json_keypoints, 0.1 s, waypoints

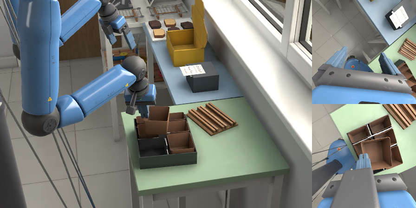R 365 -86 925, 23 26 -94, 85 -51 7, 2. L 439 291 1006, 34 7 -94, 42 -90 8, 94. Base. Camera -137 -1320 1816, 34 77 -54, 91 -42 -3
{"right": {"points": [337.2, -117.2, 1037.6, 355.7, -80.2, 924.4, 374.4, -91.4, 925.9]}, "left": {"points": [397.9, 282.5, 1118.4, 462.8, 239.7, 1010.6, 414.4, 342.5, 1001.1]}, "base": [0.0, 0.0, 0.000]}

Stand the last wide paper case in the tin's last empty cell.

{"right": {"points": [307.4, -167.2, 1033.7, 316.8, -127.9, 920.1, 338.8, -135.4, 921.7]}, "left": {"points": [397.0, 282.4, 1118.6, 461.8, 239.5, 1010.9, 414.3, 342.7, 1001.6]}, "base": [-0.4, 0.4, 0.000]}
